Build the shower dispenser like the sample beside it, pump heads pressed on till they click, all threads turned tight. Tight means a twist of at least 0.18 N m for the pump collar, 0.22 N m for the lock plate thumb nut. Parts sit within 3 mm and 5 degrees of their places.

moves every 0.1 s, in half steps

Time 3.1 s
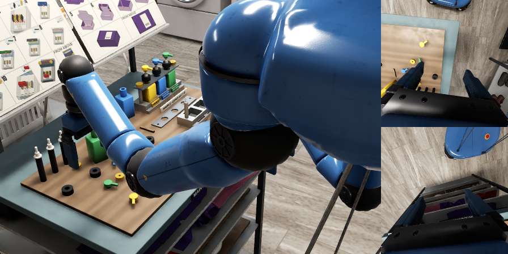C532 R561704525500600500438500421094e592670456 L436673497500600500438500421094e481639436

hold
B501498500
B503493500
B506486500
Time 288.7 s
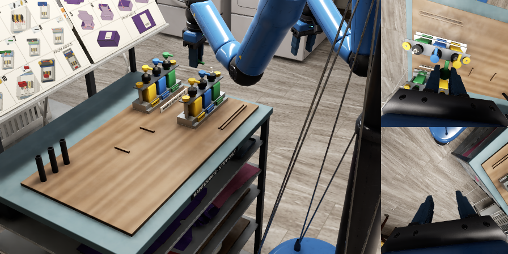C532 R601683667494599515408501461053e634658592 L506678637497600505450503414024e540649564

L567514601488506492500
L562522592491506495500
L544534563
L523540533500502500500
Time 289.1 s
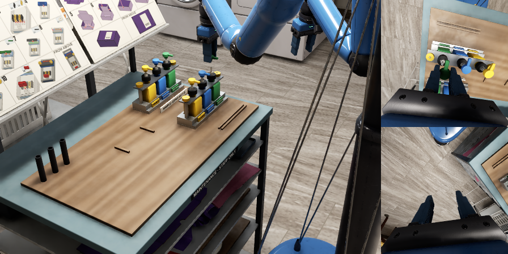C532 R601683667494599515408500461053e634658592 L517682653500600499447499415024e541639579

L507530511
L500512500
L499504497
hold
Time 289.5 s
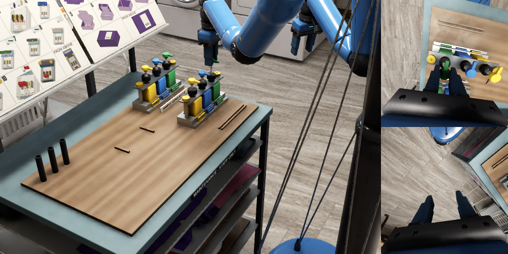C532 R601683667494599515408500461053e634658592 L518686655500600500447500415024e542639580

hold
hold
L501510498
L501518498
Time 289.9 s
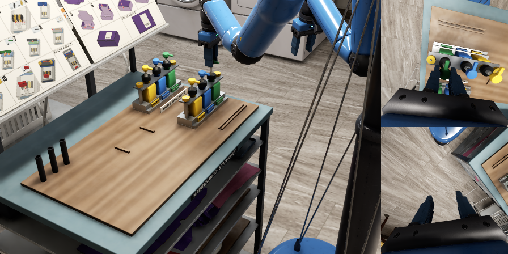C532 R601683667494599515408500461053e634658592 L518688655500600499447499415024e542639580

L501520498
L500516500
hold
hold
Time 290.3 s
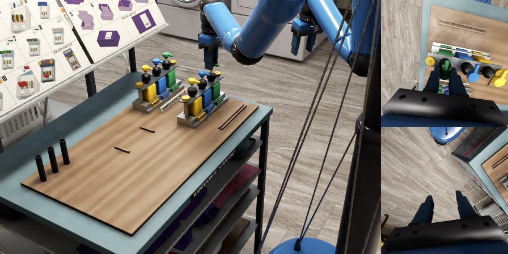C532 R601683667494599515408500461053e634658592 L518690655500600500447500415024e542639579

L500506500
hold
L498506499
L498510499
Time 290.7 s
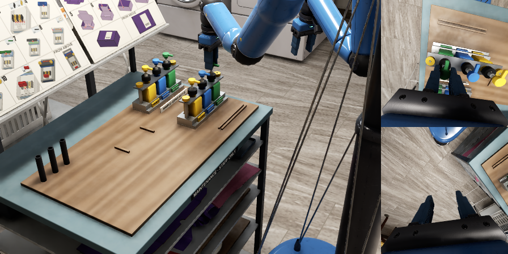C532 R601683667494599515408500461053e634658592 L518690655500600500447500415024e542640579

L500514500
L500518500
L500524500
L500526500
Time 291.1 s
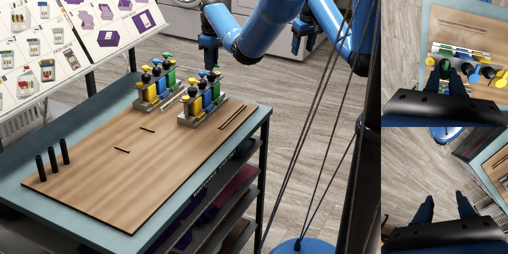C532 R602683667494599515408500461053e634658592 L518691655499600500447500415024e542639579

L500530500
L500534500
L500532500
L500536500
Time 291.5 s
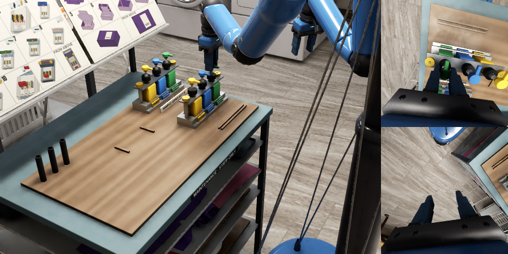C532 R602683666494599515408500461053e634658592 L518692655499600500447500415024e542639579

L500540500
L500544500499500497500
L500548500
L501550498
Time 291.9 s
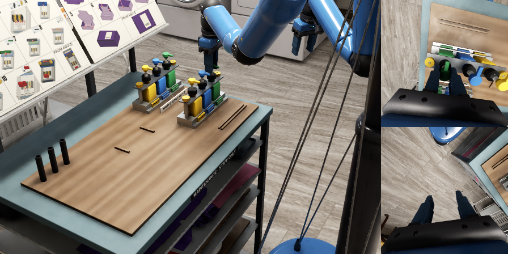C532 R602683666494599515408500461053e634658592 L518693655499600501447501415025e542639579

L501550498
L501546498
L501542498
hold
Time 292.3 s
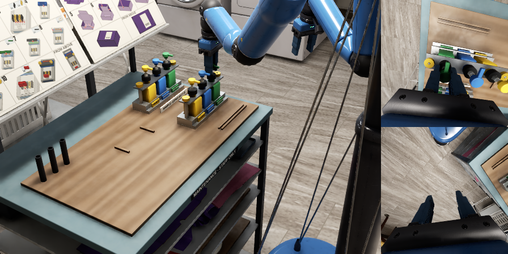C532 R602683666494599515408500461053e634658592 L518694655499600501447501415024e542640579

hold
L501520498
L501504498
L500500500
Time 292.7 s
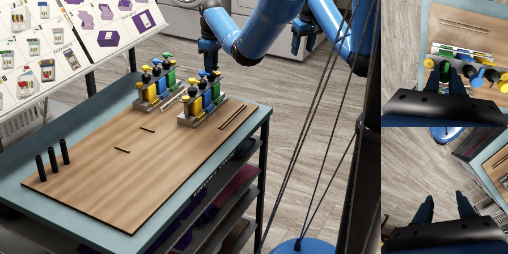C532 R601683667494599515408500461053e634659592 L518694655500600500447500415024e542640579

hold
hold
hold
hold
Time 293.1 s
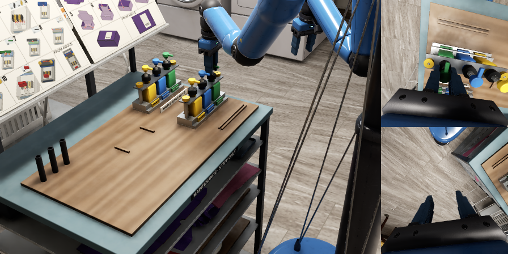C532 R601683667494599515408500461053e634658592 L518694654500600500447500415024e542640579

hold
hold
hold
L500502500
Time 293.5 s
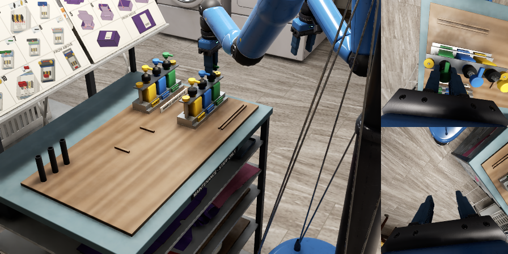C532 R601683667494599515408500461053e634658592 L518694655500600500447500415024e542640579

hold
hold
hold
L500502500500500500512
hold
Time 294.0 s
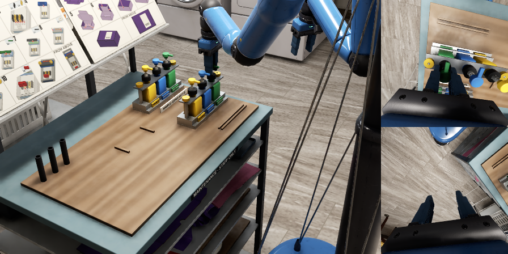C532 R601683667494599515408500461053e634658592 L518694655500600500447500415024e542640579

hold
hold
hold
hold
L500478500
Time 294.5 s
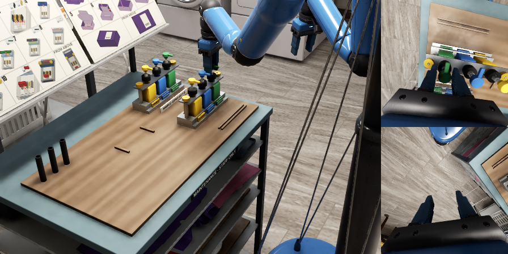C532 R601683667494599515408500461053e634658592 L518694655500600500447500415036e542640579

L501444498
L507426479502500501524
L518434447508500503500
L525450418511500504500
